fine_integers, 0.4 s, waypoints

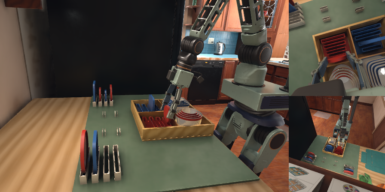R 466 81 100, 28 0 -96, 1 -100 0, 73. Base. Camera 718 786 408, -20 -93 -32, -98 19 4
46567,8106,10017,31094,157,4387,7275,0,0,0

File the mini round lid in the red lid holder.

46625,8120,7641,31114,148,4460,6303,15,55,1
